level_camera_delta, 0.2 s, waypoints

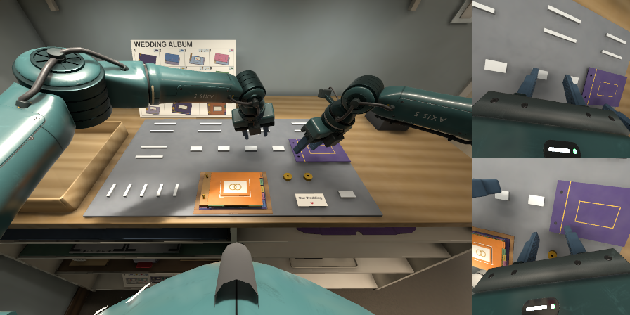R 208 360 418, -22 93 30, 92 10 39, 50. L 63 358 483, 18 89 42, 98 -19 0, 50. Base. Head 0 44. Camera 436, 0 69 72, 100 0 0

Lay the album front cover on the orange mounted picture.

R542499522503526508500 L544500487500500500500 E499500
